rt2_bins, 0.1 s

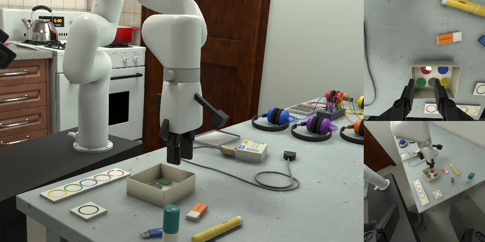R 337 -200 1110, 30 73 -62, 83 -52 -21, 89. L 517 94 896, 6 -2 -100, -6 -100 2, 38. Camera 930 -639 1187, -47 84 -26, 86 50 6

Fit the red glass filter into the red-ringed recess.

0 128 128 128 128 128 128 0 130 128 126 129 132 129 145
